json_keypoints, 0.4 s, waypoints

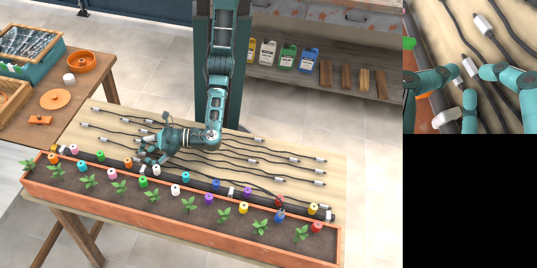R 414 -268 23, -6 -76 -65, 5 65 -76, 29, tips 0 -23 153, 18 11 151, -21 12 153. Base. Camera 1106 -78 982, -63 0 -78, 0 100 0
{"arm": {"points": [420.8, -177.2, 101.6, 412.8, -283.8, 41.9, 415.2, -252.1, 4.9], "thumb": [0.0, -23.1, 152.6], "index": [18.3, 10.6, 151.3], "middle": [-20.8, 12.0, 152.6]}, "base": [0.0, 0.0, 0.000]}

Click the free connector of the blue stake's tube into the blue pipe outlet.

{"arm": {"points": [404.7, -187.0, 95.4, 409.3, -293.9, 35.8, 407.9, -261.9, -1.4], "thumb": [0.0, -20.5, 152.1], "index": [20.7, 12.0, 153.3], "middle": [-18.4, 10.4, 151.9]}}
